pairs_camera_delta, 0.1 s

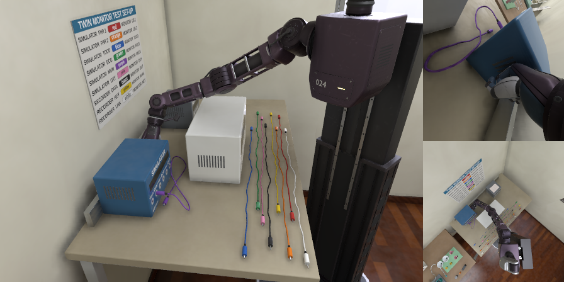R -232 48 1161, -15 77 62, -14 60 -79, 0, tips 29 54 85, 17 35 53, 5 34 54, -8 32 49, -19 32 46. Base. Camera 666, -4 -87 -49

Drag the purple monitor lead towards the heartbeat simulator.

position x=-2 y=+4 z=-9 rotation rx=+1.4 ry=+0.1 rz=-0.3 thumb thumb_x=+0 thumb_y=+0 thumb_z=+0 index index_x=+0 index_y=-1 index_z=+0 middle middle_x=+0 middle_y=+0 middle_z=+0 ring ring_x=+0 ring_y=+0 ring_z=+0 little little_x=+0 little_y=+0 little_z=+0 | base forward=+0 left=+0 turn_left=+0.0
